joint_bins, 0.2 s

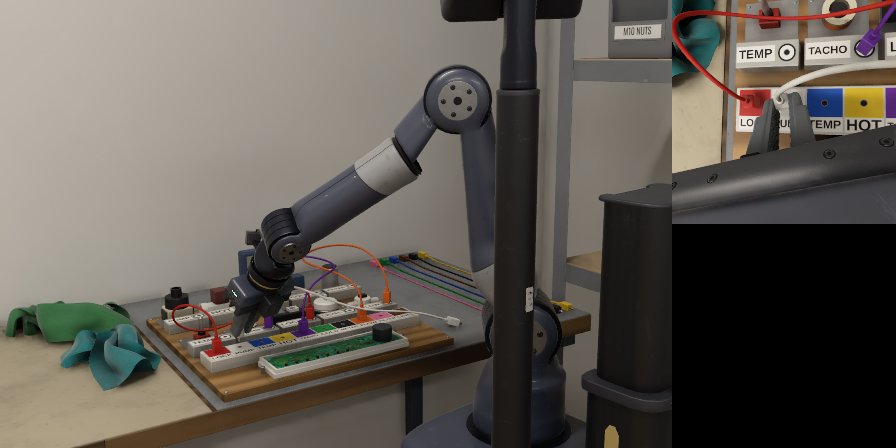R joints -47 20 103 -40 35 68, 436 287 77, 57 8 -82, 15 -99 0, 13. Torso joints 424. Base. Camera -724 911 547, 79 -57 -22, -59 -81 -3

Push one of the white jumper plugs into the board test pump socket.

129 128 128 128 127 127 0 128 128 128 128
